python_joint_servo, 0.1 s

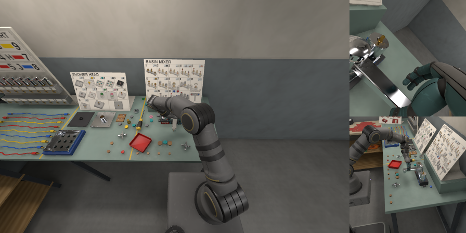R joints -21 47 18 77 -41 87 143, 478 160 914, 0 0 -100, -6 -100 0, 43, tips 13 12 105, 20 67 105, 6 67 105. Torso joints 559. Base. Head 0 50. Camera 17 160 1526, 64 0 -77, 0 -100 0
arm.servo_j([-0.362, 0.815, 0.317, 1.347, -0.714, 1.517, 2.494])
arm.gripper.move(0.043)
arm.move_thumb(0.013, 0.012, 0.105)
arm.move_index(0.020, 0.067, 0.105)
arm.move_middle(0.006, 0.067, 0.105)
torso.move(0.559)
base.move(0.000, 0.000, 0.000)
head.move(-0.001, 0.873)

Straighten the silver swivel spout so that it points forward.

arm.servo_j([-0.354, 0.842, 0.328, 1.352, -0.730, 1.495, 2.514])
arm.move_index(0.020, 0.068, 0.105)
